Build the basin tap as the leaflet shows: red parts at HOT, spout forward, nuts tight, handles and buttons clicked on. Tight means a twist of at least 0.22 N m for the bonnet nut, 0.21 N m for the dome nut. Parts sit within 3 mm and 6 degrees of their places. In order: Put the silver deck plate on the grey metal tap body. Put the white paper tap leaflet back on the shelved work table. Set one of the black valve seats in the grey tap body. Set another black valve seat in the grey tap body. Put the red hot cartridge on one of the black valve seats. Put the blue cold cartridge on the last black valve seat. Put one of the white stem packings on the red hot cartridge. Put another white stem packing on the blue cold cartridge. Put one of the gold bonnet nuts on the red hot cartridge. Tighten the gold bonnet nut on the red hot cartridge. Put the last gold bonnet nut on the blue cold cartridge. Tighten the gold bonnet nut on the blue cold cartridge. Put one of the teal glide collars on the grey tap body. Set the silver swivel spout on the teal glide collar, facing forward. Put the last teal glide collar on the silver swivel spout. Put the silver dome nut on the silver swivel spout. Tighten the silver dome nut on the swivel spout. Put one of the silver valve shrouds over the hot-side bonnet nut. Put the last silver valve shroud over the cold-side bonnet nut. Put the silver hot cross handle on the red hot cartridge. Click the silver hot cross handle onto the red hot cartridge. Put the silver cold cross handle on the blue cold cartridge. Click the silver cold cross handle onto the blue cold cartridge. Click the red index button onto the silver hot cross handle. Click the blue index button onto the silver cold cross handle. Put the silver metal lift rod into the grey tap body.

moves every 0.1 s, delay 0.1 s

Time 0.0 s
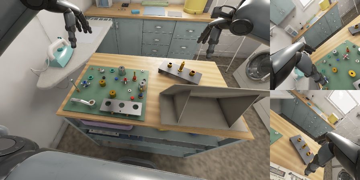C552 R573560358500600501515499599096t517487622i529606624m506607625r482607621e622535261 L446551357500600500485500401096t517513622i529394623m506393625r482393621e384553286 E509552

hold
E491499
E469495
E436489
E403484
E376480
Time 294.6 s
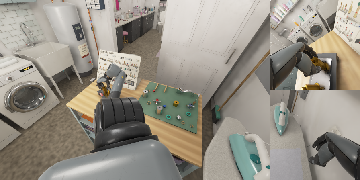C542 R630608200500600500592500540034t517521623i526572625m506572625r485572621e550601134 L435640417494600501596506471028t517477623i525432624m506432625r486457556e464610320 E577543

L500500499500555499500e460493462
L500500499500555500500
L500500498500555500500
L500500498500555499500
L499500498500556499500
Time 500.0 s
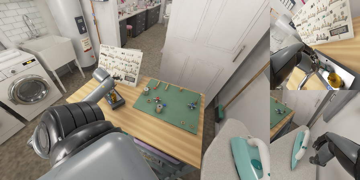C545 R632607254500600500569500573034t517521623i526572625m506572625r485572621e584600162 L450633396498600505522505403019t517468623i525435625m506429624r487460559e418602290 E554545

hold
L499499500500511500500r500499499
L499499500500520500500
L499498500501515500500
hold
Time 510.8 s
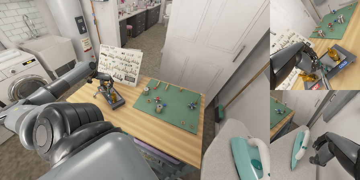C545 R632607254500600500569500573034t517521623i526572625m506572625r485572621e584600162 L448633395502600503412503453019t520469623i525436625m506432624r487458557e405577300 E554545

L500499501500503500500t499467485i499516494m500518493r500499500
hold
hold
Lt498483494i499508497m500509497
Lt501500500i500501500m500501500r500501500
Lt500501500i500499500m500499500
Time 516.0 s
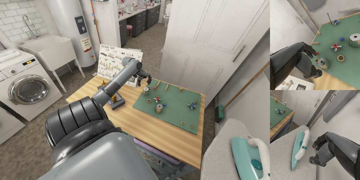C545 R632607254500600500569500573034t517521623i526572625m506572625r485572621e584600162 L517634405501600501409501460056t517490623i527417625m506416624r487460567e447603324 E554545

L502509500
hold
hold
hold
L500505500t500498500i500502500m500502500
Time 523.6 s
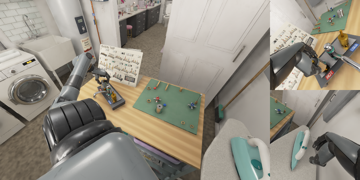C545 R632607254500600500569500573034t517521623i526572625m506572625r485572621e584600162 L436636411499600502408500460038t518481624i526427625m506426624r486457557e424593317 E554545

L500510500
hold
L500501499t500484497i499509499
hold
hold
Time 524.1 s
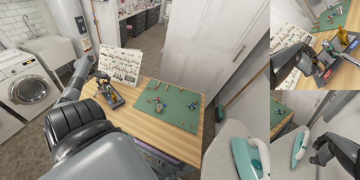C545 R632607254500600500569500573034t517521623i526572625m506572625r485572621e584600162 L435640411499600502408500460038t518481624i526427625m506426624r486457557e425594317 E554545

Lt501488498i500506499m500506499
Lt501496500i500502500m500502500
L500500500t500501500i500499500m500499500
Lt500501500i500499500m500499500
Lt500502500i500498500m500498500
Lt500502500i500498500m500498500
Lt500505500i501493500m500494500r500501501
Lt500507500i501491500m500493500r500501505
Lt500505500i501493500r500503507
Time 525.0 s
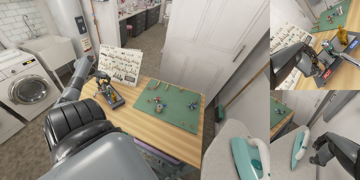C545 R632607254500600500569500573034t517521623i526572625m506572625r485572621e584600162 L435640411499600502408500460048t517486624i526421625m506420625r486457557e425594317 E554545

Lr500502507
Lr500501505
Lr500500503
L500499500r500500502
L500494500
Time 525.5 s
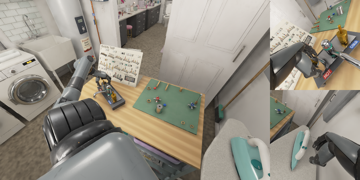C545 R632607254500600500569500573034t517521623i526572625m506572625r485572621e584600162 L435640411499600502408500460057t517490624i527416625m506416625r487460565e425594317 E554545

L500488500
L500476500
L502466499
L513462499
L526466498
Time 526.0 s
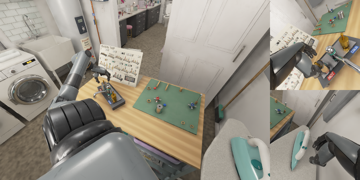C545 R632607254500600500569500573034t517521623i526572625m506572625r485572621e584600162 L437629411499600503408500460057t517490624i527416625m506416625r487460566e423592317 E554545

L541479497
L553494495
L558504494
L558507492
L558507488
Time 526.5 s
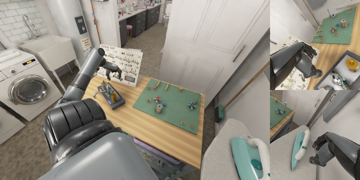C545 R632607254500600500569500573034t517521623i526572625m506572625r485572621e584600162 L462623409499600502409500460057t517490624i527416625m506416625r487460566e425595316 E554545

L557507485
L556507482
L555507480
L553507477
L552508473
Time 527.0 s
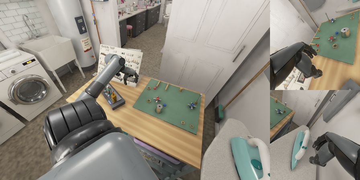C545 R632607254500600500569500573034t517521623i526572625m506572625r485572621e584600162 L493627400500600503408501460057t517490624i527416625m506416625r487460566e432601315 E554545

L549507469
L548507465499499500500
L546506462
L544506461
L543507460
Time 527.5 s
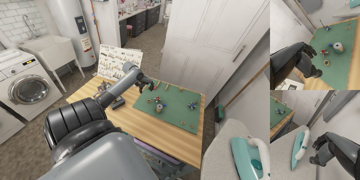C545 R632607254500600500569500573034t517521623i526572625m506572625r485572621e584600162 L519631382500600502409501459057t517490624i527416625m506416625r487460566e438607312 E554545

L542507460e517514490
L539507464
L533508470
L520510481
L508512492
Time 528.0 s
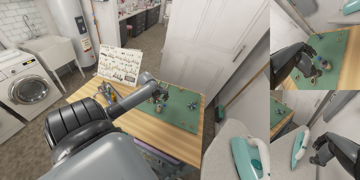C545 R632607254500600500569500573034t517521623i526572625m506572625r485572621e584600162 L540635363501600502409501459057t517490624i527416625m506416625r487460566e446614308 E554545

L501509498
L499503500
hold
hold
L500504500t500498500i500501500m500502500
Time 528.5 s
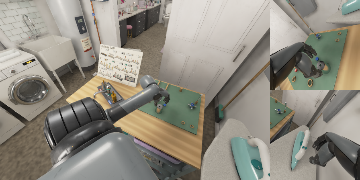C545 R632607254500600500569500573034t517521623i526572625m506572625r485572621e584600162 L541638362501600501409502459057t517490624i527416625m506416625r487460566e447614306 E554545

L500509500t500497500i500500499
L500516500t500492499i500502499m500504499r500500498
L500521500501500499500t499500500i500499500m500501500r500500501
L500522500t500501500i500501500r500500501
L500520500i500501500r500500501
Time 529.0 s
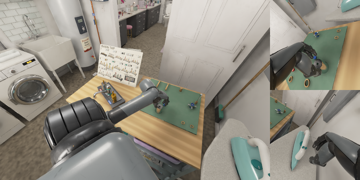C545 R632607254500600500569500573034t517521623i526572625m506572625r485572621e584600162 L541645362502600502409502459051t517486623i527417625m506419624r487460566e447615305 E554545

L500514500
L500508500
L500503500
hold
hold
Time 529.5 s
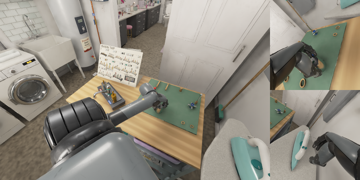C545 R632607254500600500569500573034t517521623i526572625m506572625r485572621e584600162 L541651362502600502409503459053t517488624i527418624m506419625r487460567e446616303 E554545

Lt500495500i500505500m500505500
hold
Lt500495500i500505500m500505500
Lt500496500i500505500m500505500
Lt500496500i500505500m500505500
Lt500501500m500501500
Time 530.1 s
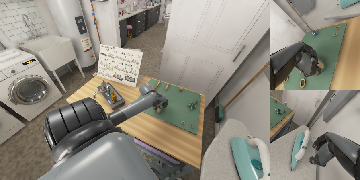C545 R632607254500600500569500573034t517521623i526572625m506572625r485572621e584600162 L541651362502600502409503459042t517483624i526425624m506424625r487460567e446616303 E554545

Li500504500
Lt500496499i500501500m500503499
Lt501488498i500503499m500506498r500500498
Lt501482497i500505499m500508498r500500497
L500499500t501483497i500506499m500508498
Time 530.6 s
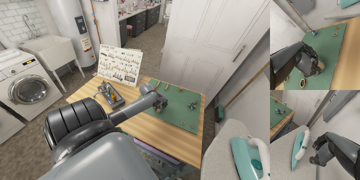C545 R632607254500600500569500573034t517521623i526572625m506572625r485572621e584600162 L541651362502600502409503459039t517482623i526427624m506426625r487460566e446616303 E554545

L500496500i499507499m500509498r500500497
L500492500r500500497
L499488500
L499487500r500500497
L500490500
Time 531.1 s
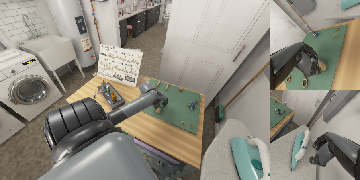C545 R632607254500600500569500573034t517521623i526572625m506572625r485572621e584600162 L540647362502600502409503459038t517481623i526427624m506426625r487460561e446615303 E554545

L500494500
Lr500499497
hold
hold
L498498503
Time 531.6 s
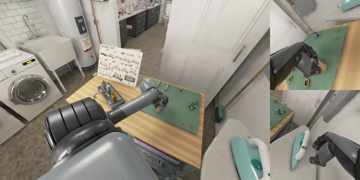C545 R632607254500600500569500573034t517521623i526572625m506572625r485572621e584600162 L540645362502600502409503459038t517481623i526427624m506426625r487459557e446615304 E554545

L494496508500501500500r500498499
L487494517
L481491525
L475488532
L469485536
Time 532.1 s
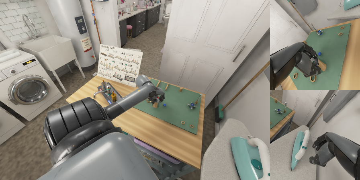C545 R632607254500600500569500573034t517521623i526572625m506572625r485572621e584600162 L534641371502600502408502460038t517481623i526427624m506426625r486457556e444613307 E554545

L465483537
L462483535e490488511
L459482531
L457482527
L453481521
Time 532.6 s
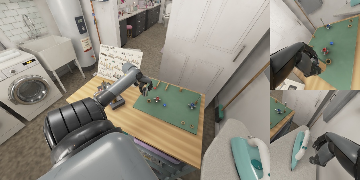C545 R632607254500600500569500573034t517521623i526572625m506572625r485572621e584600162 L514632389501600502408502460038t517481623i526427624m506426625r486457556e438606313 E554545

L451482513
L449482503
L449483495
L450484487
L451486482500500500500
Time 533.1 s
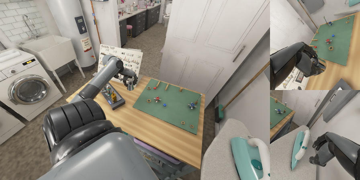C545 R632607254500600500569500573034t517521623i526572625m506572625r485572621e584600162 L487623392501600503408502460038t517481623i526427624m506426625r486457556e426601309 E554545

L451487480
L453488480
L460491483
L469495487
L482503492
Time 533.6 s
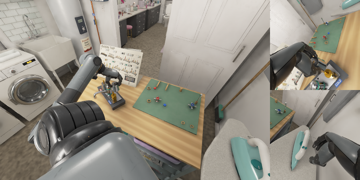C545 R632607254500600500569500573034t517521623i526572625m506572625r485572621e585600162 L463616382501600503408502460038t517481623i526427624m506426625r486457556e417598295 E554545

L493508497
L499507500
hold
L500500499500501500500
L500500499
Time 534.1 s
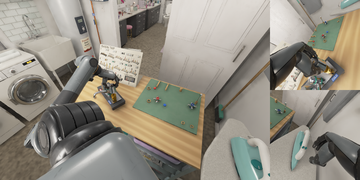C545 R632607254500600500569500573034t517521623i526572625m506572625r485572621e584600162 L460618381500600503408501460038t517481623i526427624m506426625r486457556e416598292 E554545

L500500500500500500500
hold
hold
L500505500
L499511500
L499517500
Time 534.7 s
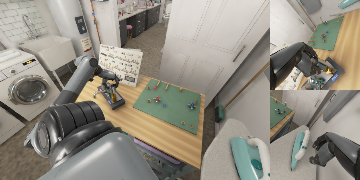C545 R632607254500600500569500573034t517521623i526572625m506572625r485572621e584600162 L460619381500600503408502460038t517481623i526427624m506426625r486457556e416598291 E554545

L499521501501499500500
L500520501
L500516500
L500513500
L500511500
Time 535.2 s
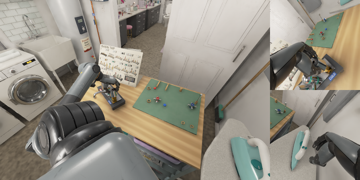C545 R632607254500600500569500573034t517521623i526572625m506572625r485572621e584600162 L459628381501600503409502460038t517481623i526427624m506426625r486457556e417601289 E554545

L500510500
L500511500
L500514499
L500516499e506507497
L501514500e506506498
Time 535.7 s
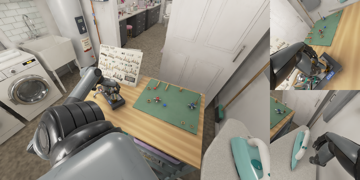C545 R632607254500600500569500573034t517521623i526572625m506572625r485572621e584600162 L459636381501600503409502460038t517481623i526427624m506426625r486457556e418602288 E554545

L501509500
L500504500
hold
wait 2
Lt500492499i500503500m500505499
Lt500499500i500501500m500501500
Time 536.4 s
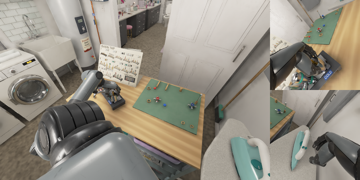C545 R632607254500600500569500573034t517521623i526572625m506572625r485572621e584600162 L459640381501600504409502460038t517481623i526428624m506426625r486457556e420604287 E554545

Lt500501500i500499500m500499500
Lt500502500i500498500m500498500
Lt500502500i500497500m500498500
Lt500502500i500497500m500497500
Lt500507500i501492500m500492500r500502504
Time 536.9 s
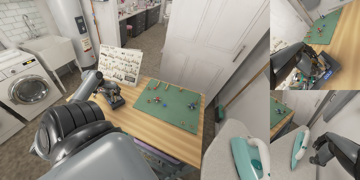C545 R632607254500600500569500573034t517521623i526572625m506572625r485572621e584600162 L459640381500600504409502460044t517484624i526425625m506423625r486457556e420604287 E554545

Lt500506500r500503506
Lt500504500m500495499r500502507
Lr500501506
Li500499500r500500505
hold
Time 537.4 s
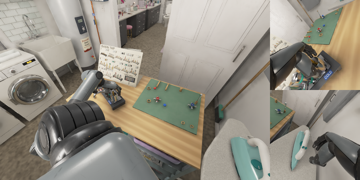C545 R632607254500600500569500573034t517521623i526572625m506572625r485572621e584600162 L459640381500600504409502460056t517490624i527417625m506416624r487460564e420604287 E554545

hold
hold
L500497500
L500492500
L500481500
L500469500
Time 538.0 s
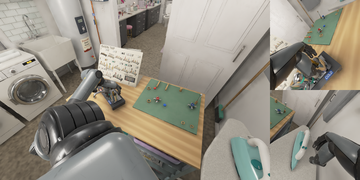C545 R632607254500600500569500573034t517521623i526572625m506572625r485572621e584600162 L459637381500600504409502460057t517490624i527417625m506416624r487460567e420604287 E554545

L509463501
L522465504500499500500
L537477507500498500500
L550495508499497500500
L558507508499496500500
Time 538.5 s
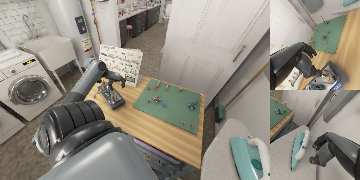C545 R632607254500600500569500573034t517521623i526572625m506572625r485572621e585600162 L471622383500600504409502458057t517490624i527417625m506416624r487460567e419601294 E554545

L559512508500495500500
L559513506500495500500
L558514504500495500500
L559514502500496500500e531513518
L559514501501496500500
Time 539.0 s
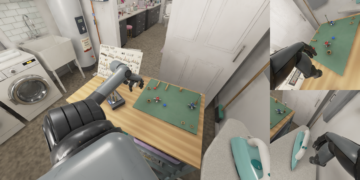C545 R632607254501600500569500573034t517521623i526572625m506572625r485572621e584600162 L503629387500600502413501450057t517490624i527417625m506416624r487460567e430606306 E554545

L560515499501496500500
L560515496500496499500
L556514495500496499500
L550514495500497500500
L536514496501498500500
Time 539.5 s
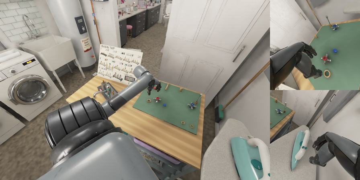C545 R632607254500600500569500573034t517521623i526572625m506572625r485572621e584600162 L533637386501600502417502444057t517490624i527417625m506416624r487460567e448611314 E554545

L519515498
L505512499
L500505499500500499500
hold
hold
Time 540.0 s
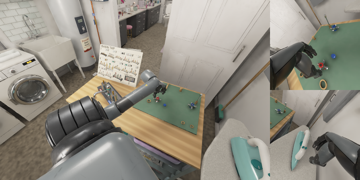C545 R632607254500600500569500573034t517521623i526572625m506572625r485572621e585600162 L541642385501600502418502442057t517490624i527417625m506416624r487460567e456613315 E554545

hold
L500506500t500494500i499506500m500505500
L500513500t500488500i499511500m500511500
L500519500t500488500i499512500m500512500
L501522500t500499500i500501500m500501500
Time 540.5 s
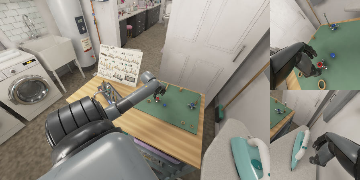C545 R632607254500600500569500573034t517521623i526572625m506572625r485572621e584600162 L541646385501600502418502442043t517483624i526424625m506423624r487460567e455613314 E554545

L501518500t500496500i500502500m500501500r500500499
L500511500t500501500i500503500m500502500r500500501
L499505500t500496500r500500501
Lt500497500m500504500r500500501
L500500500t500495499i500502499m500501499r500500499
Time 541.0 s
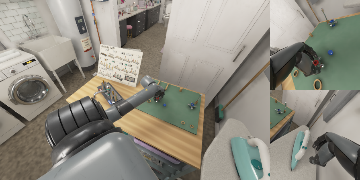C545 R632607254500600500569500573034t517521623i526572625m506572625r485572621e584600162 L541652385501600502418502443033t517479624i526430625m506428624r487460567e456614312 E554545

Lt501489498i500505499m500504499r500500497
Li500505499m500504499
Lr500500497
Lt500495499i500503500m500503500r500500497
Lt500496499i500503500r500500497
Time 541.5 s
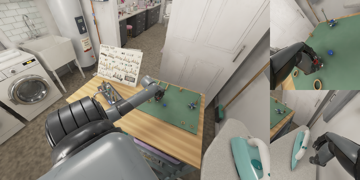C545 R632607254500600500569500573034t517521623i526572625m506572625r485572621e584600162 L541652385501600502418502443018t518468622i525435624m506432623r487460564e456614312 E554545

Lt500499500i500502500r500500497
L500497500t500502501i500501500m500500501r500500497
L500494500r500499498
L500490500t500500501i500501500m500501500
L500487500t500499500i500501500
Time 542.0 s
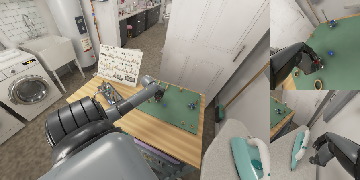C545 R632607254500600500569500573034t517521623i526572625m506572625r485572621e584600162 L541651385501600502418502442017t517469623i525437624m506433624r487459559e456614313 E554545

L500488500t500497500i500502500m500502500
L500492500t500496499i500503500m500502500
Lt499498501i500502501m500503501r500501507
L500499500t499499501i500503501m500504501
Lt500499501i500504500m500504500
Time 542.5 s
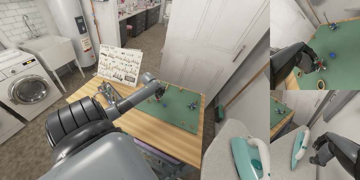C545 R632607254500600500569500573034t517521623i526572625m506572625r485572621e584600162 L541646385501600502418502442011t517466623i525439625m506437624r487459563e455614314 E554545

Lt500496500i499506500m500505500
Lt500496500i499506500m500505500r500500501
Lt500496500i500505500m500505500
Lt500506500i501493500m500496500
Lt500513500i501487500m500489500
